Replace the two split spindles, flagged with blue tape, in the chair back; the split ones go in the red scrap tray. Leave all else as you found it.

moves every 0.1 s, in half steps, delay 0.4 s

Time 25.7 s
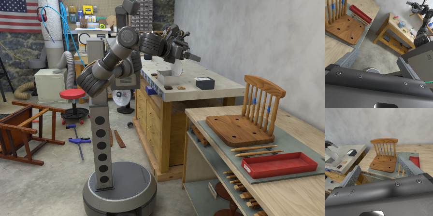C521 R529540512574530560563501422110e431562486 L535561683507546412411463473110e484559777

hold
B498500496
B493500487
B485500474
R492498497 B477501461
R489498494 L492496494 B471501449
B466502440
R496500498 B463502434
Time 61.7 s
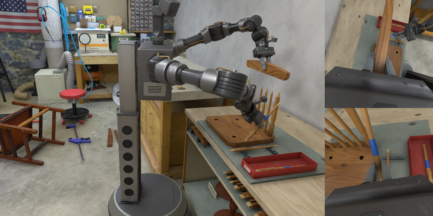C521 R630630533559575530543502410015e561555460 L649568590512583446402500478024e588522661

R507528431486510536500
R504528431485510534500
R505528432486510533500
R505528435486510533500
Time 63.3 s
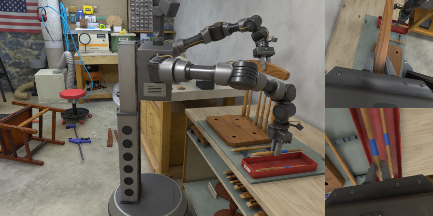C521 R633647494500600500522500402015e579551482 L649568590512583446402500478024e588522661

R500544500
R500528500
R500514500499500498510
R500506500500500500509
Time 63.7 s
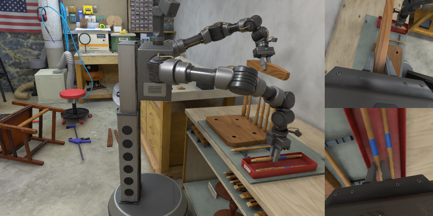C521 R633656494499600500522500402015e580557484 L649568590512583446402500478024e588522661

hold
hold
R498498501
hold
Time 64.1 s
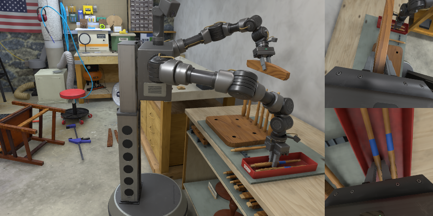C521 R634662494500600499522499402015e580562485 L649568590512583446402500478024e588522661

hold
hold
hold
hold
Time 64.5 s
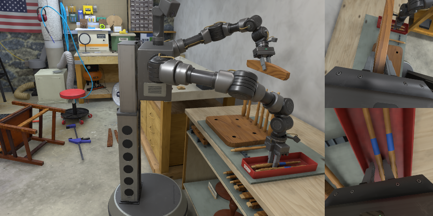C521 R633662494499600500522500402024e581562485 L649568590512583446402500478024e588522661

R500488500
R500474500
R500454500
R498440501499500498500
R495436510496500498500
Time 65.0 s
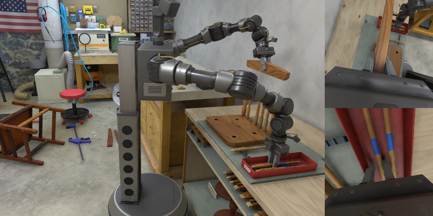C521 R633662494499600500522500402024e580562485 L649568590512583446402500478024e588522661

R490442519493500498500e496450498
R481462540485500497500
R473482558475500495500
R467502576469500495500
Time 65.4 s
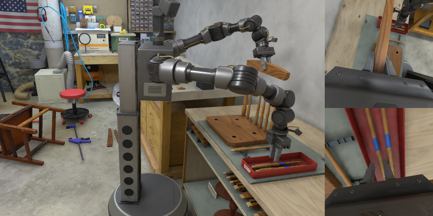C521 R634652495500600499522499402024e579556483 L649568590512583446402500478024e588522661

R467508581468500493500
R464512584465500493500
R462510585465500493500e539502619
R463510579468500493500e534500634
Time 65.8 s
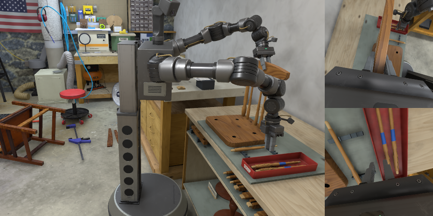C521 R629645504503599485522485404024e580548485 L649568590512583446402500478024e589522661

R469506571471500494500e523498631
R475506553478500495500e513500613
R483504536485500497500e504492581
R492502515e501496544
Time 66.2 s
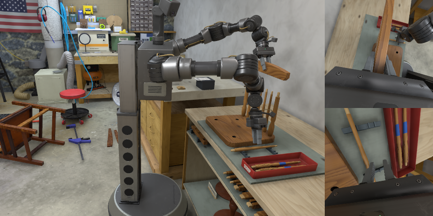C521 R622648522508592462520461410024e588548505 L649568590512583446402500478024e588522661

hold
hold
R500498500500500500500
R500500500
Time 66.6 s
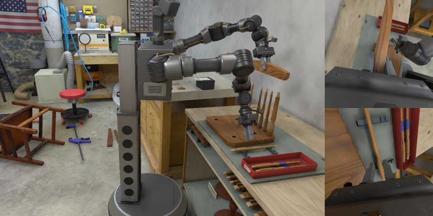C521 R617649532511585448519447417024e591548528 L649568590512583446402500478024e588522661

R502508496
R502518487
R503530479
R503540476
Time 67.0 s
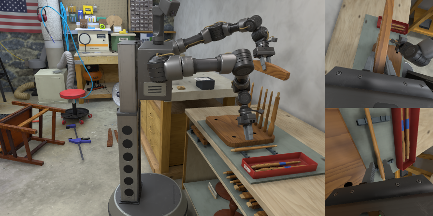C521 R617649532511585448519447417024e591547530 L649568590512583446402500478024e589522661

R505540478
R503534479
R501522486
R501512492
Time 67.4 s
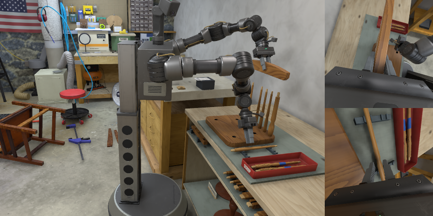C521 R618654529511585448519447417024e591550529 L649568590512583446402500478024e589522661

hold
hold
R498500501500500500476
hold
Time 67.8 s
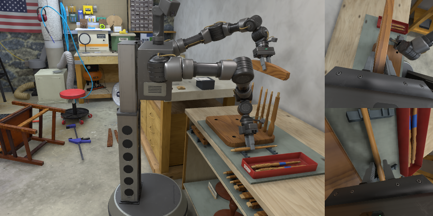C521 R619660525511585448519447417024e592556527 L649568590512583446402500478024e589522661

hold
R500498500
hold
hold
hold
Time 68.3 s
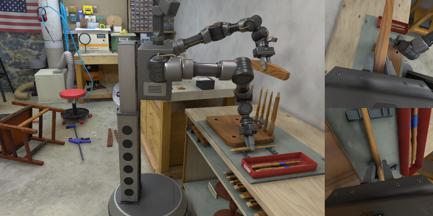C521 R619661525511585448519447417017e592556526 L649568590512583446402500478024e589522661

R500488500
R500474500
R498456501
R498442501502500499500
R498438504505498496500
R498444510506494492500
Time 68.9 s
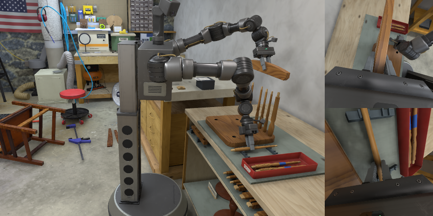C521 R619660525511585448519447417016e592556526 L649568590512583446402500478024e589522661

R499458517512488487500
R500468524517482483500e488458465
R498474528520480480500e487464461
R498476531521480479500e486472454
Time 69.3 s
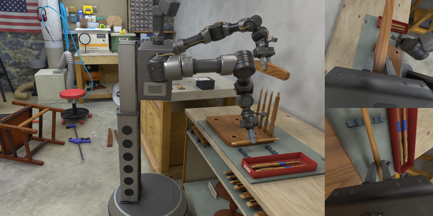C521 R619649525513585450519448417016e591547523 L649568590512583446402500478024e589522661

R498478531524478479500e485478452
R498478531523478480500e486492444
R499476533523478478500e485508434
R497476534523480478500e485512436
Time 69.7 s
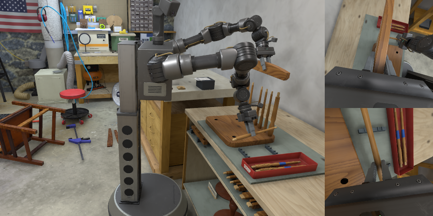C521 R619641530528588461523455414016e588538516 L649568590512583446402500478024e588522661

R496476532523480478500
R496476532521478479500
R496476532521478479500
R495474534523478478500
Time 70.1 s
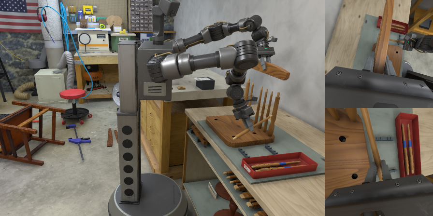C521 R618636537546587482530465411016e585536504 L649568590512583446402500478024e589522661

R493474532523478478500
R493474532523478478500
R493472532523478478500
R494472536523478478500
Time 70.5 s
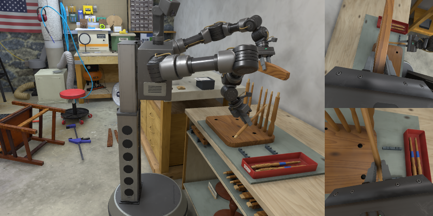C521 R618631544561579504539474412016e582538492 L649568590512583446402500478024e589522661

R501474544523482478500
R510478555524486476500
R524486571526490475500e478624493
R536494585528496474500e495634525
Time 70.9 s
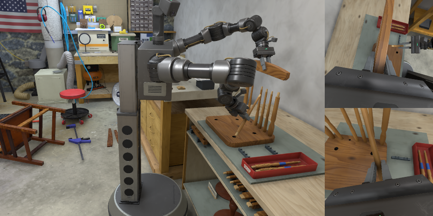C521 R617626551570566526549481415016e573549474 L649568590512583446402500478024e589522661

R542498595529498472500e508640559
R545498598529500472500e512634582
R545498601528502471500e514624599
R542498598528502471500e513604607
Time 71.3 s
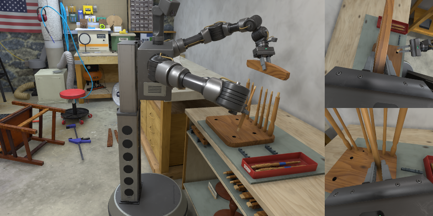C521 R619622562576549543555486418016e566571466 L649568590512583446402500478024e589522661

R544502594528502474500e513582607
R546502587523502478500
R548508575515500484500
R549512560511500491500
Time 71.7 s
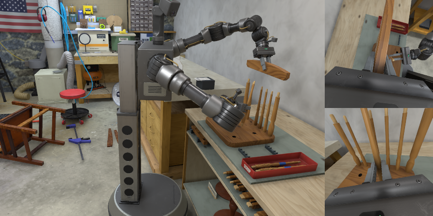C521 R628621582583524550553493415016e569596481 L649568590512583446402500478024e589522661

R548514546
R539512533
R527508522
R515504511
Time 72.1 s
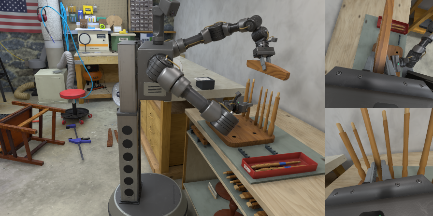C521 R638622599586503551551498414016e571610501 L649568590512583446402500478024e589522661

R504502505
R500500503
hold
hold
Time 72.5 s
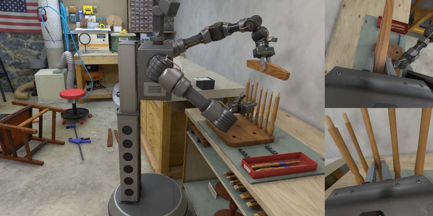C521 R647625606586501551551500414016e573611510 L649568590512583446402500478024e589522661

hold
R498502501499498498500
R498506501
R500510500
R500512500
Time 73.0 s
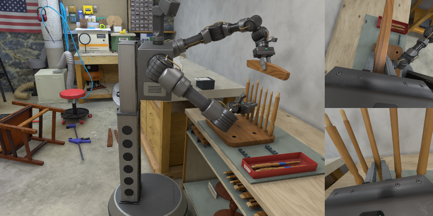C521 R648625607586501551551500414016e574611511 L649568590512583446402500478024e589522661

R498512501
R497510500
R499510498
R500512500
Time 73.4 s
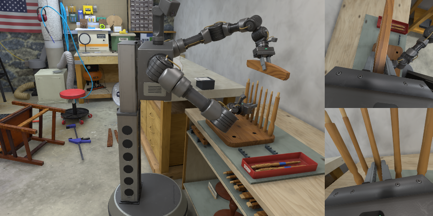C521 R648627607586500552552499414016e573611511 L649568590512583446402500478024e589522661

R498512501
R498510501
R500510500
R500510500
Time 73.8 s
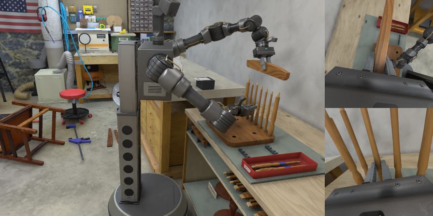C521 R648629607586500552552499414016e573612512 L649568590512583446402500478024e589522661

R499510498
R497506500
R500500500500500500500
hold
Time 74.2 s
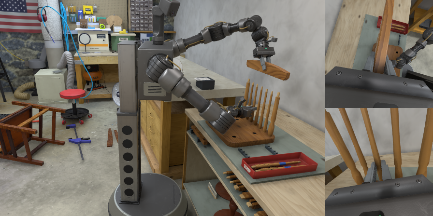C521 R648632607586500552552499414016e572614513 L649568590512583446402500478024e589522661

R500500500
hold
hold
hold
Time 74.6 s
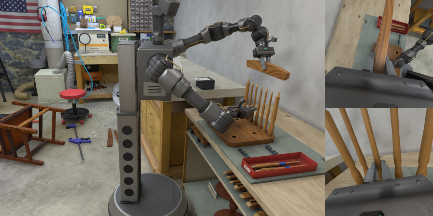C521 R648632607586500552552499414016e572614513 L649567590512583446402500478024e589522661

R498500501500500500515
L500500500
R497500500 L498504501
R489498494 L498518501
R478498487 L498532501
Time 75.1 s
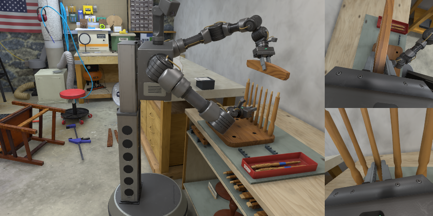C521 R648632607586500552552499414016e572614513 L649568590512583446402500478024e589522661

R462498477 L499548498
R447496466500500500540 L500552500
R435490458500500500540 L500548500
R428484456500500500540 L497538500
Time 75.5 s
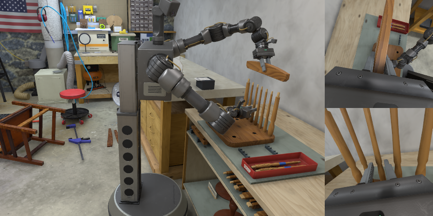C521 R646632606586500552552499414031e571614512 L649570590512583446402500478024e589523662

R427478458500500500540 L497524500
R435474461 L498510501
R451478471e483500467 L498502501
R467484481e492498481
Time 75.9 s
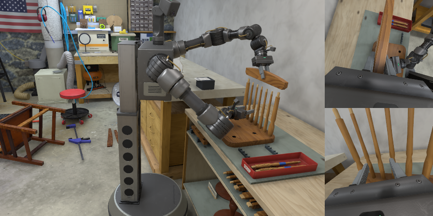C521 R634631599586501552552499414066e567616504 L650581590512583446402500478024e591530665

R485492492
hold
R500498500
hold
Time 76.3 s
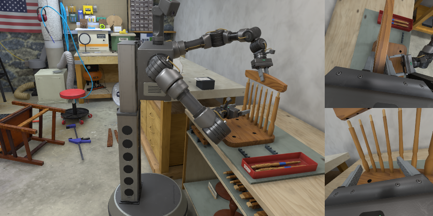C521 R622627591586501552552499414099e562617494 L649584590512583446402500478024e592533666

hold
hold
hold
hold
hold
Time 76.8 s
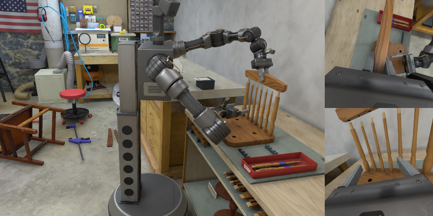C521 R621626591586501552552499414099e562617493 L649584590512583446402500478024e592533666

L497500500
L497502500
L497506500502500499500
L499508498
L500510500
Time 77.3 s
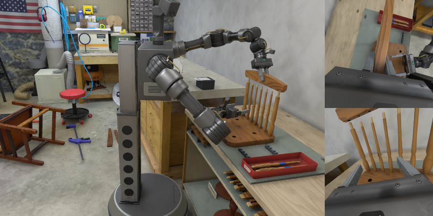C521 R621626591586501552552499414099e562617493 L649584590512583446402500478024e592533666

L498510501
L498510501
L499512498
L499510498
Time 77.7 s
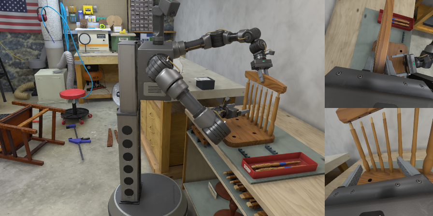C521 R621626591586501552552499414099e562617493 L649586589513583446402501478024e592533667

L498508501
L498508501
L498510501
L500510500
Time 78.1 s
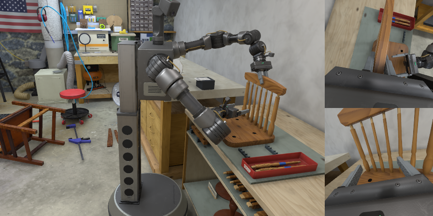C521 R621626591586501552552499414099e562617493 L649588590513583446402501478024e593535667

L500510500
L497510500
L497510500
hold
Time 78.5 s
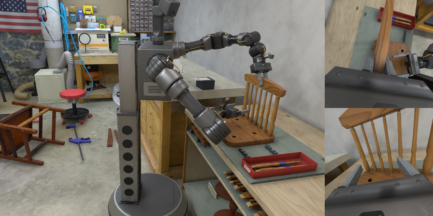C521 R621626591586501552552499414099e562617493 L649591590513583446402501478024e593537668

hold
L500498500500500500500
hold
hold
hold
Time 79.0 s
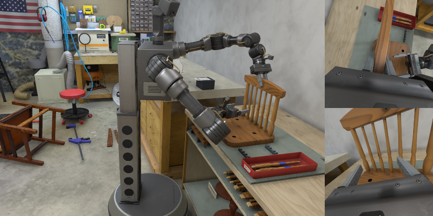C521 R621626591586501552552499414099e562617493 L649592590513583446402501478024e593538668

L500498500500500500516
L500500500
hold
hold
L500500500500500500540
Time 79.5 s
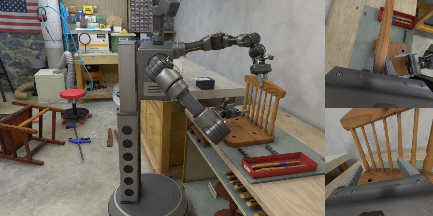C521 R621626591586501552552499414099e562617493 L649592590513583446402501478024e593538668

L498496504500500500540
L495488512500500500540
L492468525500500500531
L490446538
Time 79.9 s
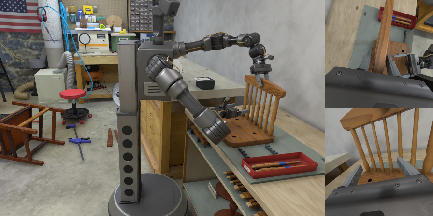C521 R621626591586501552552499414099e562617493 L649592590513583446402501478047e593538668

L488428544
L486418551
L488418550
L489422549
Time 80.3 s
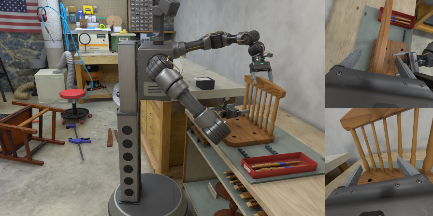C521 R621626591586501552552499414099e562617493 L648588593513583446402501478099e592536671

L490438538e476452518
L494458526e481460511
L496478514
L500490506
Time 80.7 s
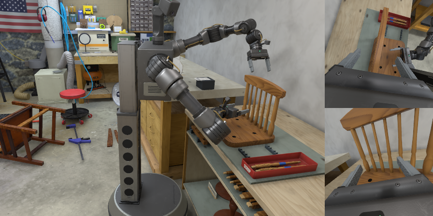C521 R621626591586501552552499414099e562617493 L646571604513583446402501478099e588526678

hold
hold
hold
hold
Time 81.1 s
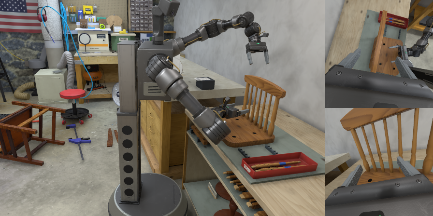C521 R621626591586500552552499414099e562617493 L644563609513583446402501478099e585519680

hold
hold
hold
hold
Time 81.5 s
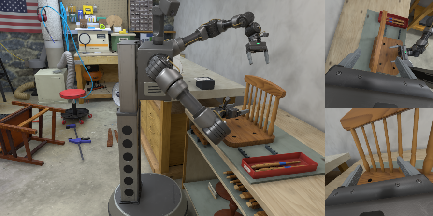C521 R621626591586501552552499414099e562617493 L645563609513583446402501478099e584518680

hold
hold
hold
hold
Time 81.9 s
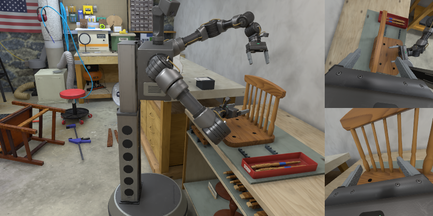C521 R621626591586501552552499414099e562617493 L645563609513583446402501478099e584518680

done
